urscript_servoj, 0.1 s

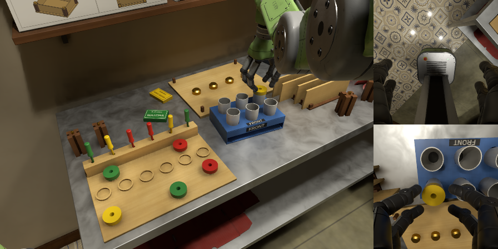R joints 71 37 14 46 140 118 27, 267 -733 125, 0 -1 -100, 74 67 0, 39, tips 19 -28 146, 18 27 146, -18 27 146, -18 -28 146. L joints -30 -35 88 59 119 149 -120, 388 14 218, 0 0 -100, 0 -100 0, 126, tips 18 74 147, 18 -74 147, -18 -74 147, -18 74 147. Torso joints 807. Base. Camera 178 0 554, 34 -70 -63, -92 -39 -6
servoj([1.2360, 0.6480, 0.2365, 0.7964, 2.4516, 2.0552, 0.4777]) # right
rq_move(175) # right
set_thumb([0.019, -0.028, 0.146]) # right
set_index([0.018, 0.027, 0.146]) # right
set_middle([-0.018, 0.027, 0.146]) # right
set_ring([-0.018, -0.028, 0.146]) # right
servoj([-0.5319, -0.6025, 1.5407, 1.0327, 2.0823, 2.5951, -2.0989]) # left
rq_move(0) # left
set_thumb([0.018, 0.074, 0.147]) # left
set_index([0.018, -0.074, 0.147]) # left
set_middle([-0.018, -0.074, 0.147]) # left
set_ring([-0.018, 0.074, 0.147]) # left
set_torso([0.807])
set_base([0.000, 0.000, 0.0000])

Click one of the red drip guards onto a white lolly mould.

servoj([1.1907, 0.4344, 0.4123, 0.9687, 2.3174, 2.2772, 0.3883]) # right
rq_move(180) # right
set_thumb([0.018, -0.027, 0.146]) # right
set_index([0.018, 0.025, 0.146]) # right
set_middle([-0.018, 0.025, 0.146]) # right
set_ring([-0.018, -0.025, 0.146]) # right
servoj([-0.5300, -0.6029, 1.5400, 1.0338, 2.0838, 2.5942, -2.0998]) # left
set_base([0.000, 0.000, 0.0005])
